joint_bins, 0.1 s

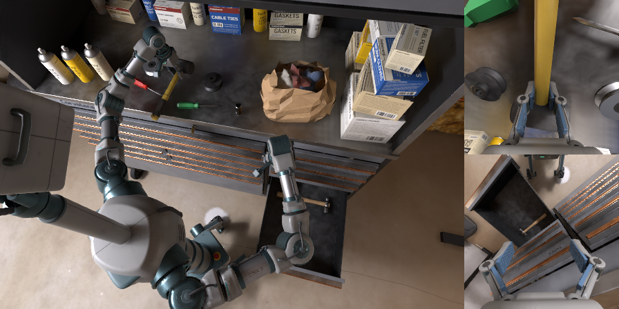R joints 77 18 -65 86 75 -109 63, 519 -54 1110, 0 0 -100, 0 100 0, 96. L joints 67 70 -37 80 79 -110 35, 477 551 1194, 15 -7 -99, -49 86 -14, 22. Torso joints 468. Base. Camera 201 -315 2127, 21 38 -90, 78 -62 -8

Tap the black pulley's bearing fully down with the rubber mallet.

128 128 128 128 128 128 128 255 143 129 112 129 122 124 123 0 128 128 128 128
